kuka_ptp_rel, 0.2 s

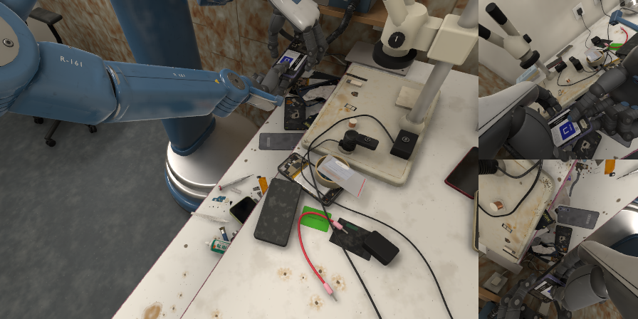R joints 72 57 -128 121 -17 10 -118, 417 -52 251, 1 100 9, -6 9 -99, 1, tips 21 60 175, 33 82 178, 8 83 177, -15 61 80, -31 59 72. L joints -16 -3 -39 137 -32 -92 23, 416 -4 257, 0 0 -100, -100 0 0, 92, tips 21 -10 177, 33 -123 178, 9 -123 178, -14 -57 94, -31 -55 85. Torso joints 540. Camera 739 -696 797, -38 46 -80, 83 54 -9

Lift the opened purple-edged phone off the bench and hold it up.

R: GRIP(0.0)
L: GRIP(84.1)
L: SET_thumb({thumb_x -0.1, thumb_y -4.2, thumb_z 0.0})
L: SET_index({index_x 0.0, index_y 4.0, index_z 0.0})
L: SET_middle({middle_x 0.5, middle_y 4.8, middle_z 0.0})
